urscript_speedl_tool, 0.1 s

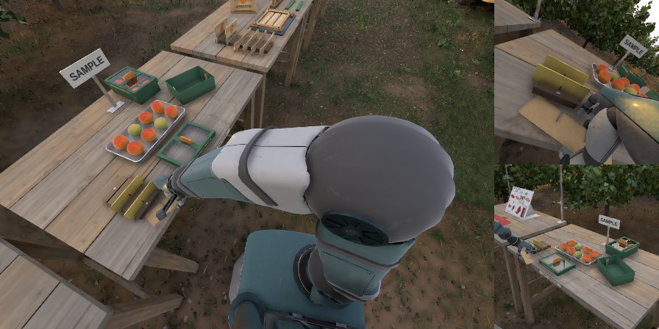R -251 578 232, -11 99 -12, -76 0 66, 40, tips 15 9 116, 15 84 118, 6 44 74. Base. Camera 594, 0 84 54, 100 0 0

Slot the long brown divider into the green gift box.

speedl(in_tool([-0.006, 0.000, 0.031, 0.04, -0.01, -0.01]), a=5)
rq_move(147)
set_thumb([0.000, 0.000, 0.000])
set_index([0.000, 0.000, 0.000])
set_middle([0.000, 0.000, 0.000])
set_base([0.000, 0.000, 0.00])
